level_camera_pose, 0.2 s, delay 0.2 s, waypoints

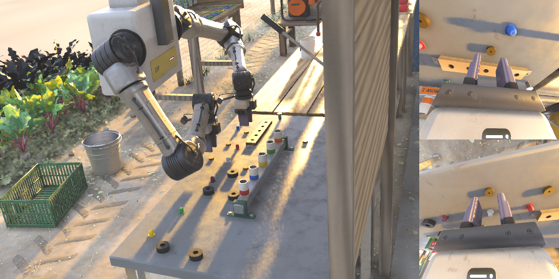R -93 783 1716, 0 100 0, 38 0 92, 33. L 57 782 1923, 0 100 0, 38 0 93, 33. Camera 837, -5 40 91, 99 12 0
R477696679500600500538500592033 L514696731500600500538500593033

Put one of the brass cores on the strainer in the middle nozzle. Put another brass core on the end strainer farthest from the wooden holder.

R477697679500600500538500592033 L514697732500600500538500592033
